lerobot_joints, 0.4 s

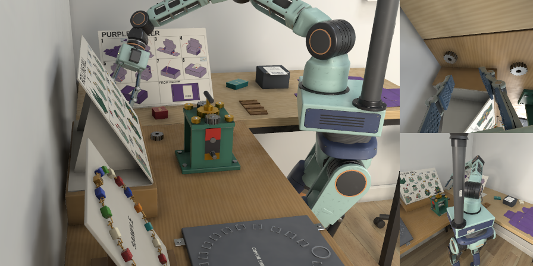R joints 38 67 48 69 -7 55 53, 668 15 105, 12 59 -80, -87 -33 -37, 57. Torso joints 389. Base. Camera 193 1386 633, 14 -90 -41, -99 -16 3
{"j1.pos": 38.5, "j2.pos": 66.9, "j3.pos": 47.6, "j4.pos": 69.3, "j5.pos": -7.2, "j6.pos": 55.5, "j7.pos": 53.2, "grip.pos": 41, "t1.pos": 389.1, "forward.pos": 0.0, "left.pos": 0.0, "turn_left.pos": 0.0}

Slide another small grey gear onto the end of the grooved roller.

{"j1.pos": 29.7, "j2.pos": 75.5, "j3.pos": 42.7, "j4.pos": 53.5, "j5.pos": 1.6, "j6.pos": 58.5, "j7.pos": 74.2, "grip.pos": 41, "t1.pos": 389.2, "forward.pos": 0.0, "left.pos": 0.0, "turn_left.pos": 0.0}
